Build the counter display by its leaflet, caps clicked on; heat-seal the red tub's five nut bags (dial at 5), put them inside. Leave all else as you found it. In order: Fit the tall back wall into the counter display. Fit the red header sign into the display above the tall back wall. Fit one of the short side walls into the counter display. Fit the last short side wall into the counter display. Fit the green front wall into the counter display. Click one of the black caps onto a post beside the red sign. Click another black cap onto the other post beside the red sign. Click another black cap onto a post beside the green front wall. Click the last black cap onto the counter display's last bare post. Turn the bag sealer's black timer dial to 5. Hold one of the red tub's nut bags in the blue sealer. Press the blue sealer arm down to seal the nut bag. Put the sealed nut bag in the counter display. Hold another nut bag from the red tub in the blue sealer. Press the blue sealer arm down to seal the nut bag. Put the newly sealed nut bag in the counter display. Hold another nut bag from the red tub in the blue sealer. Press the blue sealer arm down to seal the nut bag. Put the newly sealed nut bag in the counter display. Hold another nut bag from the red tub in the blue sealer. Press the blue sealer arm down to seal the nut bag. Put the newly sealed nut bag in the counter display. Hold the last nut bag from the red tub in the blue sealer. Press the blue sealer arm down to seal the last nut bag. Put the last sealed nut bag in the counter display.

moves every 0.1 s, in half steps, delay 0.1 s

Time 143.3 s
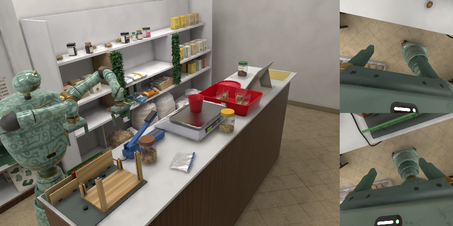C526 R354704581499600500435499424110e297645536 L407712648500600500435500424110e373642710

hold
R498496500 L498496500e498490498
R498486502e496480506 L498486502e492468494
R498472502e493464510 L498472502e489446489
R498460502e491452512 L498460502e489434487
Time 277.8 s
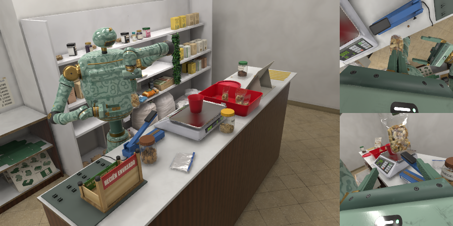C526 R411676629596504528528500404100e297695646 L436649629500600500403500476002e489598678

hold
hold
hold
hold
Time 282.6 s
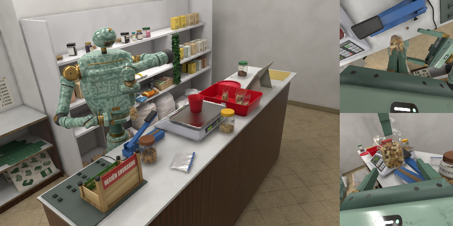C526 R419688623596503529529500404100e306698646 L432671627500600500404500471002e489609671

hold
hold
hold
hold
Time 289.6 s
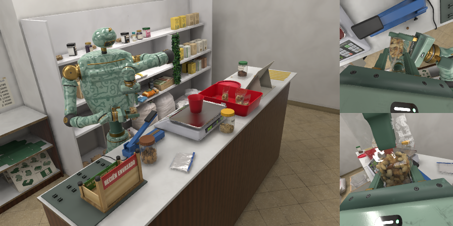C526 R439686631596503529529500404055e322701645 L432669627500600500404500471040e488608672

L500410502
R498500502500500502500 L506408504500498500494e493452520
R496508504500506508500 L526446507496488506500
R494516504501512516500 L547496511491476512494
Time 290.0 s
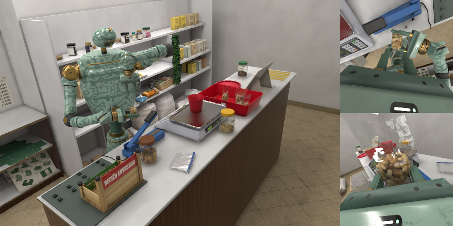C526 R438687631596506527527501404055e321701645 L434653628498600498405498468034e489599677

R494524506501518524500 L563532516489468515500
R490526507500520530500e484502507 L569542516489468517494
R485526509500522532500 L569544516487468517500
R486528507500524530500 L567542516487468517494
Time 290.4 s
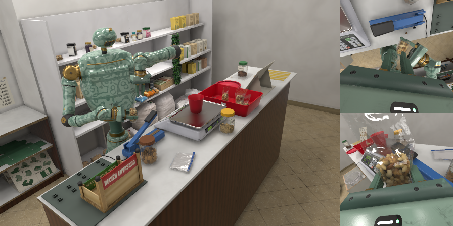C526 R436692633596525514513505401055e318701646 L448661631488598488416483448022e503609691

R486530507502524530500 L565542516489468515500
R486526505502522530500 L563540516489470515500
R492514504501514520500e495488476 L539526510493480510500
Re476464433
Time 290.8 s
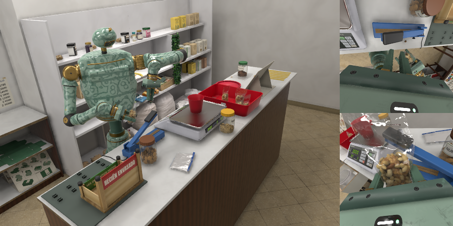C526 R434697634590543501498507400055e318702648 L460669634481596477431471434016e512618705

Re469448416 L498500498
Re473442418
R498498498e480440423 L500498500
Re486438429
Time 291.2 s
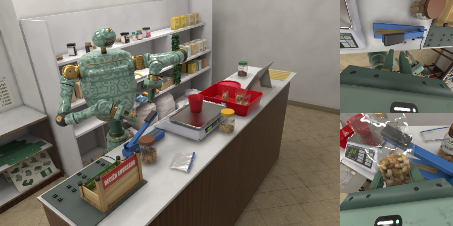C526 R434698634590544500497507400055e313691631 L460669633481596478431471434016e512618705

Re492436435
R496502502500502504500e501448450 L500510496498498502497
R490514503501512516500e511480479 L505542490496492504500
R488524507501520526500e524504499 L505562484496490506500
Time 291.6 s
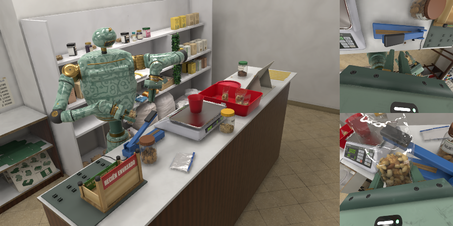C526 R433699634588548497493507400055e314681622 L461672632481595476433469433013e512620706

R487526509500522530500e536514506 L497560482
R488526507500522532500 L491544483
R486526507502522532500 L490522491
R487526509502522532500
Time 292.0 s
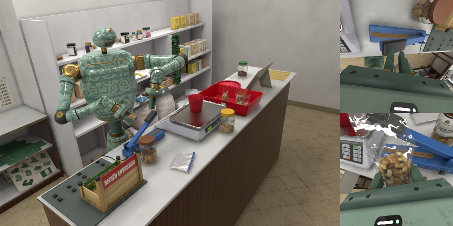C526 R430705636573566485476504403055e322684623 L460682629480595475435468431013e512625703

R489530513504522532500
R491536516506524530500
R493542518510524529500
R497546522512524529500
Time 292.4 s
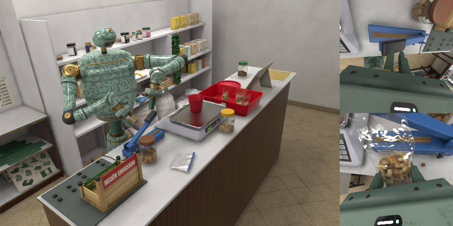C526 R428714639552583477458502409055e332687626 L460682630480595475435468431013e512625703

R503548524514524529500
R507548522514524527500
R509546521516522527500
R515542511515520525500
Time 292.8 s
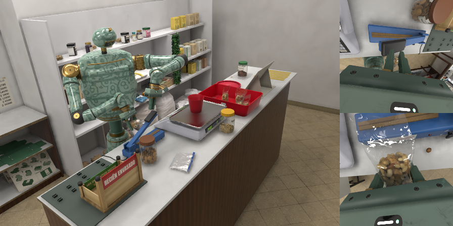C526 R429723643533592479444501417055e344690633 L460682630480595474435468431013e512625703

R531536492513516519500
R542530472511510515500
R544524460509504513500
R534518458511500515500e549466491
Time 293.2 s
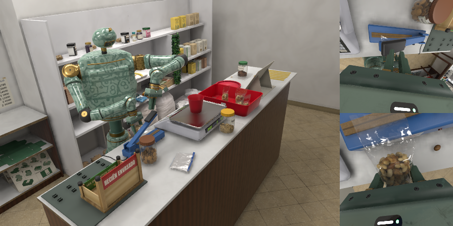C526 R438731637517598486438500422055e356687635 L460682629480595474435468431013e512625703

R510516469517498521500e541462484
R493514480521500523500e533468490
R487510487517500519500
R490506491511500513500
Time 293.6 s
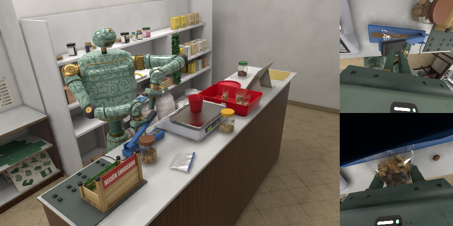C526 R438733633503600498438500422055e363681633 L460682629480595474435468431013e512625703

hold
R498500498502500502500
hold
hold
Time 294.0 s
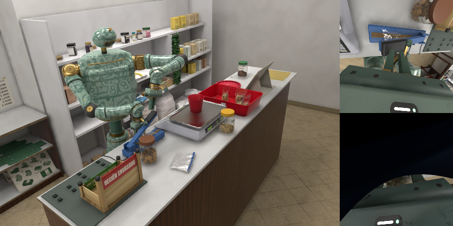C526 R437734633500600500438500422055e364680633 L460682630480595474435467431013e512625703

hold
hold
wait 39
L502526502
L504552504
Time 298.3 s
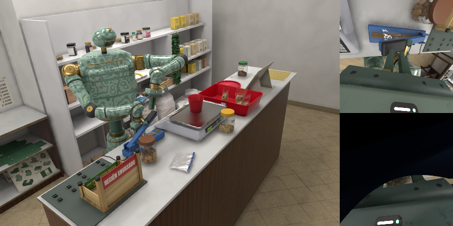C526 R437734633500600500438500422055e364680633 L460682629480594474435467431013e512626703

L507566510
L513568517
L513570521
L513568521
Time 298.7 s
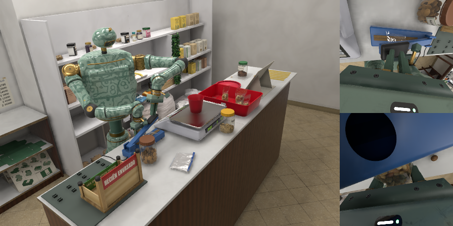C526 R437734633500600500438500422055e364680633 L462696632480595474435468431013e513633706

L511566517
L507560512
L506552508
L504546508
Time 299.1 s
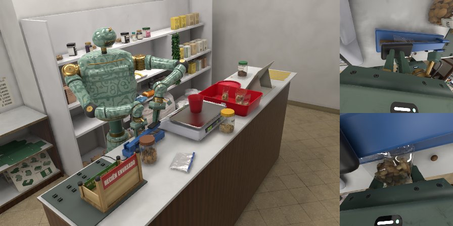C526 R437734633500600500438500422055e364680633 L464709635480595474435467432012e513639708

L502528506
L502512504
hold
hold
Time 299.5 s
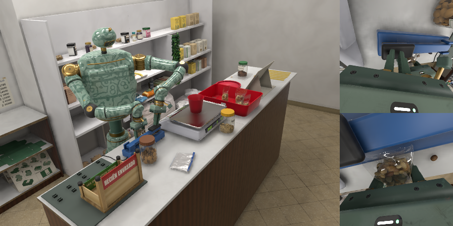C526 R437734633500600500438500422055e364680633 L464713635480594474435467432011e513640708

hold
hold
hold
hold
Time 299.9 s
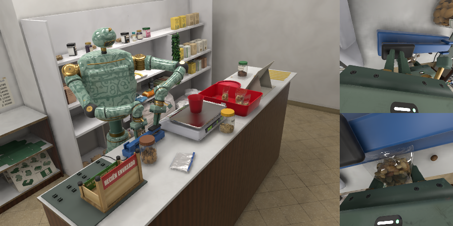C526 R437734633500600500438500422055e364680633 L465713635480594474435467432011e513640708

hold
hold
hold
hold
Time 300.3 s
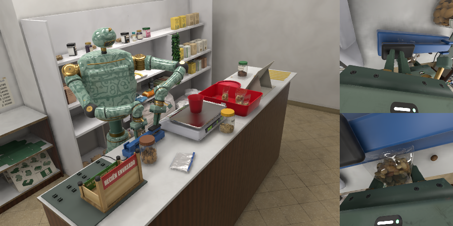C526 R437734633500600500438500422055e364680633 L465713635480594474435467432011e513640708

hold
hold
hold
L500508502
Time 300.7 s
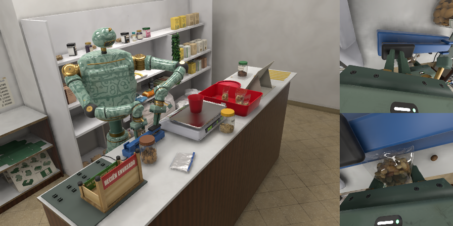C526 R437734633500600500438500422055e364680633 L465713635480594474435467432011e513640708

L500492502
L498472500
L494446496
L491432489
